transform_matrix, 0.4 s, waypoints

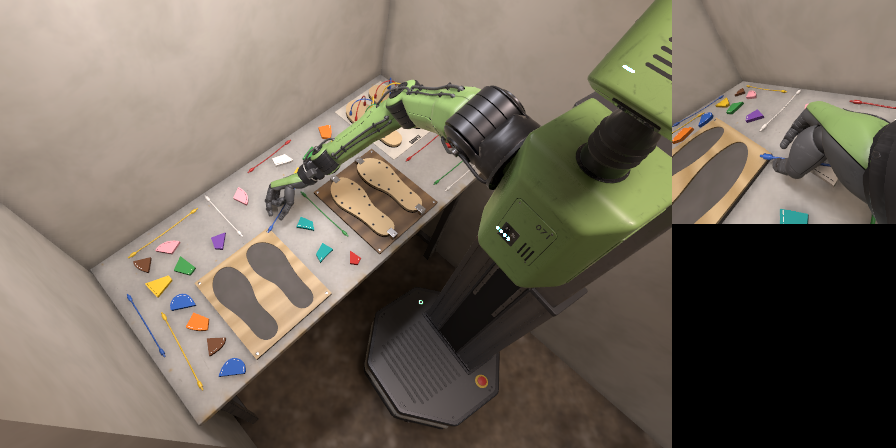R 335 -526 45, 58 44 -69, 54 -84 -9, 8, tips 15 30 124, 16 64 125, 6 44 74, -10 40 66. Base. Camera 537 95 1105, -27 -41 -87, -84 54 1
matrix: 0.614 0.538 0.578 0.335 0.318 -0.838 0.443 -0.526 0.723 -0.088 -0.686 0.045; gripper: 0.008; thumb: 0.015 0.030 0.124; index: 0.016 0.064 0.125; middle: 0.006 0.044 0.074; ring: -0.010 0.040 0.066
base: 0.000 0.000 0.000

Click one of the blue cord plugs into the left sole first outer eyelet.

matrix: 0.623 0.553 0.553 0.344 0.389 -0.833 0.394 -0.522 0.679 -0.031 -0.734 0.036; gripper: 0.005; thumb: 0.015 0.032 0.124; index: 0.016 0.062 0.124; middle: 0.006 0.043 0.075; ring: -0.010 0.041 0.066
